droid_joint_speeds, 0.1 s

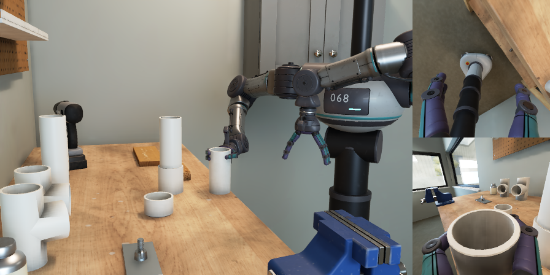R joints 97 124 24 128 -116 41 72, 220 -304 104, 98 18 -1, 18 -98 -1, 39, tips 0 -24 94, 8 26 96, -8 26 96. L joints 110 2 73 98 109 72 0, 272 -46 142, 0 0 -100, 0 -100 0, 83, tips 0 50 96, 8 -49 97, -8 -49 97. Torso joints 398. Camera 1221 254 362, -85 -50 -18, -51 86 0

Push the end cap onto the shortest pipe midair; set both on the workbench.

[-0.26, -0.25, 0.07, 0.02, 0.24, 0.27, -0.17, 0.72, 0.000, 0.000, 0.000, 0.000, 0.000, 0.000, 0.000, 0.000, 0.000, 0.00, 0.01, 0.00, 0.02, -0.01, -0.01, 0.01, 0.00, 0.000, 0.000, 0.000, 0.000, 0.000, 0.000, 0.000, 0.000, 0.000, 0.003]
